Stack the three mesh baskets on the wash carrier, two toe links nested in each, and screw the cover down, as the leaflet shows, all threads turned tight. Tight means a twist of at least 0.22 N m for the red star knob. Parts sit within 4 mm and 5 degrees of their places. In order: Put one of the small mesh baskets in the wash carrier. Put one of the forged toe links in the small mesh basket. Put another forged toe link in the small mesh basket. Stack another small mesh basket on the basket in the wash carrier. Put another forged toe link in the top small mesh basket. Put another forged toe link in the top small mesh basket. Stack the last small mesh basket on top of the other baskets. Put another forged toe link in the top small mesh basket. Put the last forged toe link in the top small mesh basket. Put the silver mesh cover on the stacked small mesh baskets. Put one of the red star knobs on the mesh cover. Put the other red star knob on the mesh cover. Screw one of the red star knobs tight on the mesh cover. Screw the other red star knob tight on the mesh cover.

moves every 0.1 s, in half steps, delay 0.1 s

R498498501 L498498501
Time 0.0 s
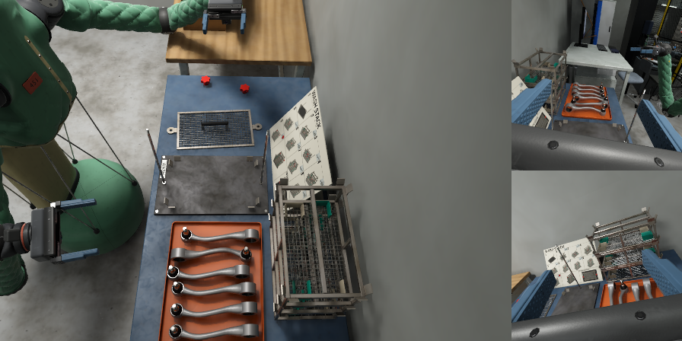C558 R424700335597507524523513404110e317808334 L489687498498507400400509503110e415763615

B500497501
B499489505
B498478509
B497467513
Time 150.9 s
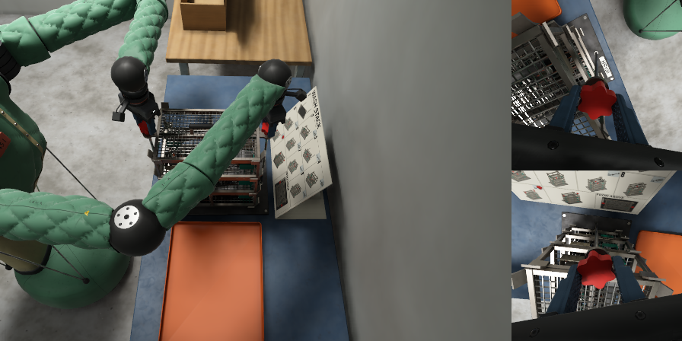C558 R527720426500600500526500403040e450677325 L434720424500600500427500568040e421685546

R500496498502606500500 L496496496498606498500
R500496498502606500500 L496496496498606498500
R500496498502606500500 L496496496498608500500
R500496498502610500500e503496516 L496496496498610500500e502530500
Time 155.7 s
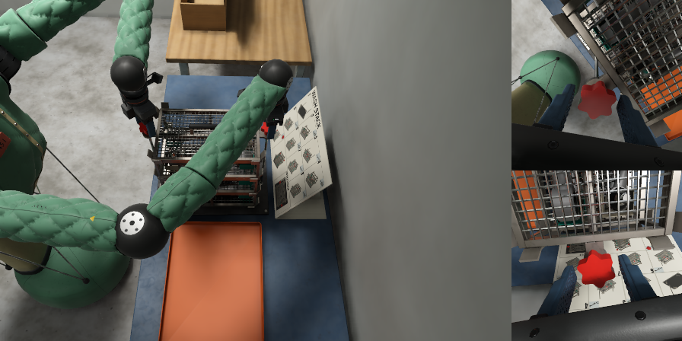C558 R527720426500600501484499599054e451683326 L434720423500600499568499426054e413658547

R498496498500546500460e503502516 L496496498500546498460
R498496498500584502460 L498498498500584498490
R498498498500600500490 L498498498500602500490
R498498498500608500490 L498498496500608498490e514540499
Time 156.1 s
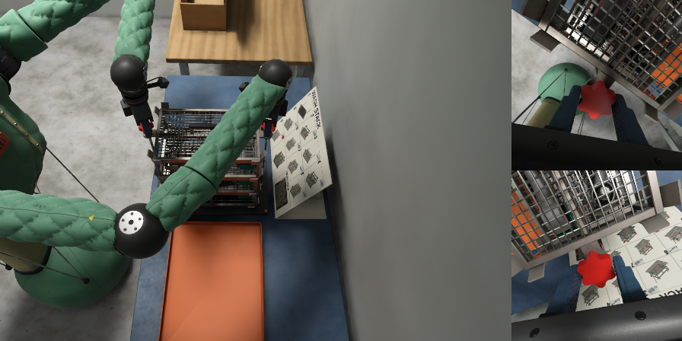C558 R527720426500600500526500597041e451682326 L434720424500600499531499405040e414661547

R498498498500606500490 L498498496500608498500
R498498498502606500500 L498498496500608498500
R498498498502606500500e503500514 L498498496500606498500
R498498498500610502500 L498498496500610498500e510536499
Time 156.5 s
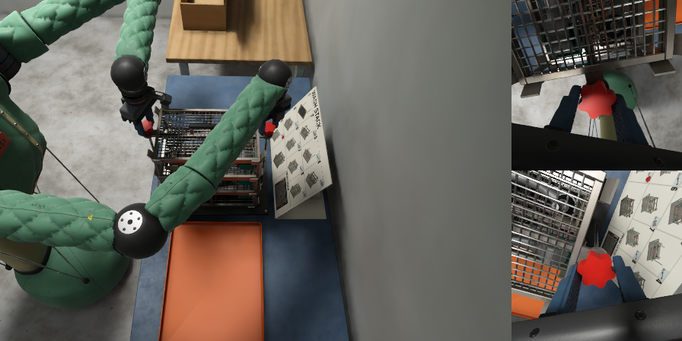C558 R527720426500600501592500539041e451680325 L434720424500600499444499417040e416669548

R498498498500606502500 L498496496500608498500
R498496500500608500500 L498496496500610498500
R500496500500608500500 L498496496500608498500e510536499
R500496498502606500500 L496496496498606498500
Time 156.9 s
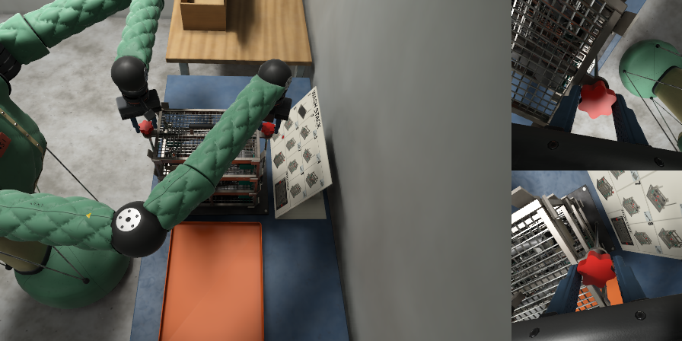C558 R527720426500600500596500470041e451679325 L434720424499600500404499473040e417674547

R500496498502608500500 L496496496498608498500
R500496498502608500500 L496496496498610498500e508534498
R500496498502608500500 L496496496498610498500
R500496498502608500500 L496496496498610498500
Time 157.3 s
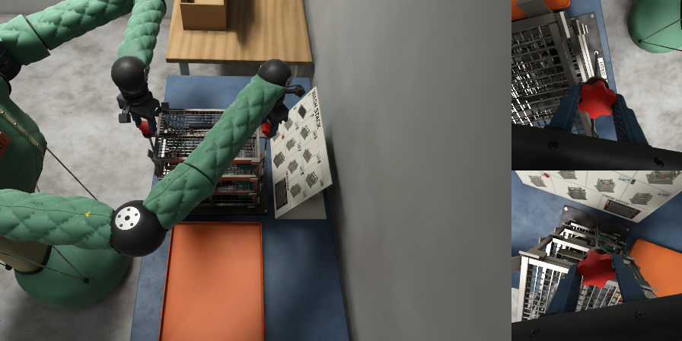C558 R527720426500600500546500411041e450678325 L434720424499600500413499550040e419679547

R500496498502608500500 L496496496498610498500e506534498
R500496498502610500500 L496496496498610498500
R500496498502608500500e503496516 L496496496498608498500
R500496498502608500500 L496496496498610498500
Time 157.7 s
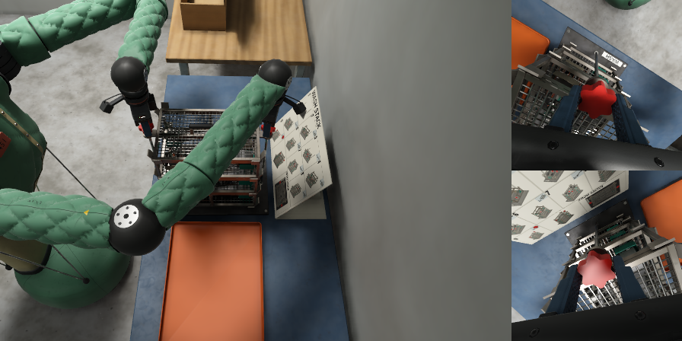C558 R527720426500600500467500406041e450676325 L434720424500600500477500597040e420684546

R500496498500608500500 L496496496498608500500
R500496498500610500500 L496496496498610500500e504532498
R500496498500608500500 L496496496498608500500
R500496496500608500500 L496496496498610500500
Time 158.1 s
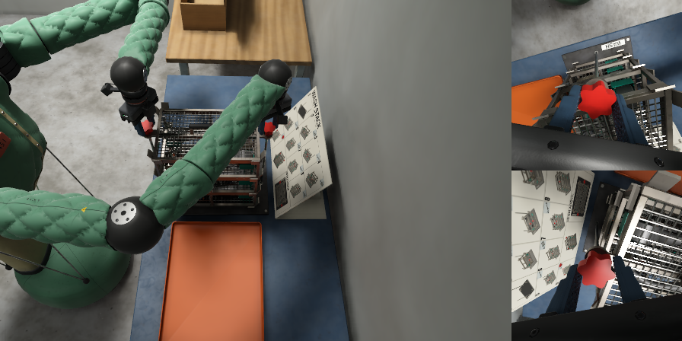C558 R527720427500600501409500458041e450673325 L434721424500600500554500584040e422690545

R500496496500608500500 L496496496498610500500e504530496
R500496496500598500500 L496496498498600500500
R500496496500564500500 L496496498498564500500
L496496498500524500500
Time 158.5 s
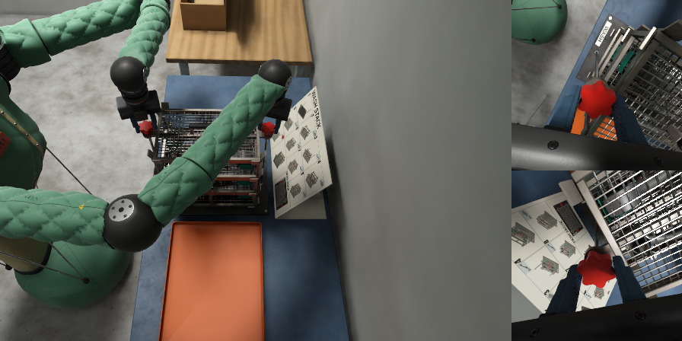C558 R527720427500600501405500531041e449671325 L434721423500600500597500525040e422694544

hold
hold
R498496496500500500513 L496496498500498500514
R498496498500492500500 L496496498500490500500
